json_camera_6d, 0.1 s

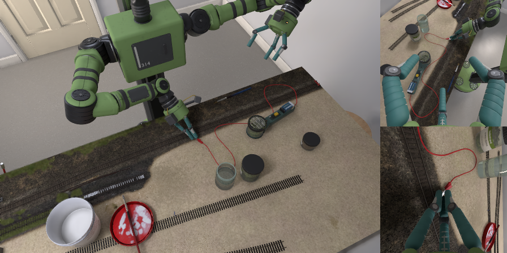R 14 35 1012, 56 77 31, 50 -2 -87, 7. L 249 -246 897, -50 83 24, -87 -48 -15, 102. Camera 875, -4 -56 -83
{"right": {"position": [0.014, 0.035, 1.012], "rotation": [0.663, -0.636, 0.395, 0.499, -0.018, -0.866], "gripper": 0.007}, "left": {"position": [0.249, -0.246, 0.897], "rotation": [0.010, 0.286, -0.958, -0.865, -0.478, -0.151], "gripper": 0.102}}

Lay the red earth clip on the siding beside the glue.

{"right": {"position": [0.014, 0.031, 1.003], "rotation": [0.665, -0.633, 0.395, 0.501, -0.014, -0.865], "gripper": 0.000}, "left": {"position": [0.249, -0.245, 0.897], "rotation": [0.010, 0.287, -0.958, -0.865, -0.478, -0.152], "gripper": 0.102}}
